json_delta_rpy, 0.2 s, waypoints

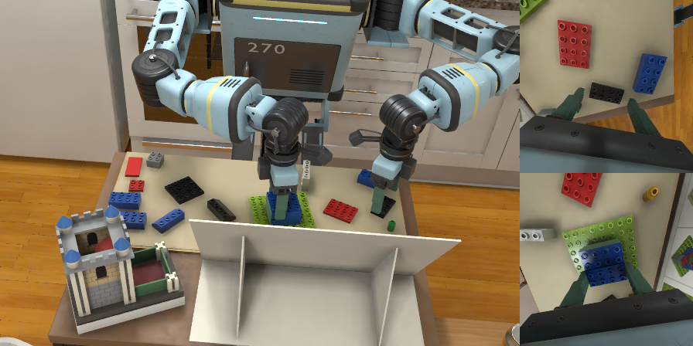R 548 -1 56, 1 -1 -100, 98 21 1, 62. L 491 232 45, 1 1 -100, -86 50 -1, 78. Base. Camera 1503 -31 956, -76 -1 -65, -6 100 5

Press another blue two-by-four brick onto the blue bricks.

{"right": {"position": {"x": 0.2, "y": -1.0, "z": -21.0}, "rotation": {"roll": -0.1, "pitch": 0.3, "yaw": 0.0}, "grip": 0.48}, "left": {"position": {"x": 1.0, "y": 0.0, "z": -0.7}, "rotation": {"roll": 0.0, "pitch": 0.1, "yaw": 0.0}}, "base": {"forward": -0.1, "left": 0.1, "turn_left": 0.0}}
